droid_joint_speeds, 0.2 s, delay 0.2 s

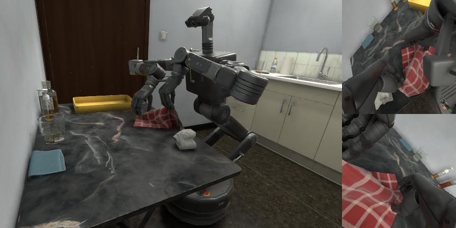R joints 94 21 -88 116 48 -81 74, 464 40 794, -1 0 -100, 92 39 0, 46, tips 15 16 125, 21 77 125, 4 77 125, -13 78 122, -28 80 109. L joints 96 54 -71 133 79 -96 70, 389 171 861, -30 3 -95, -95 11 30, 0, tips 15 -41 125, 22 -52 126, 3 -51 126, -13 -47 121, -28 -49 109. Torso joints 157. Base. Camera 805 872 1103, -49 -81 -33, -87 49 8

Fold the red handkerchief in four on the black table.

[-0.13, 0.01, -0.08, -0.05, -0.17, 0.08, 0.01, 0.51, 0.000, 0.000, 0.000, 0.000, 0.000, 0.000, 0.000, 0.000, 0.000, 0.000, 0.000, 0.000, 0.000, 0.000, 0.000, 0.00, 0.00, 0.00, 0.00, 0.00, 0.00, 0.00, 1.00, 0.000, 0.000, 0.000, 0.000, 0.000, 0.000, 0.000, 0.000, 0.000, 0.000, 0.000, 0.000, 0.000, 0.000, 0.000, 0.000, 0.000, 0.000, 0.00]
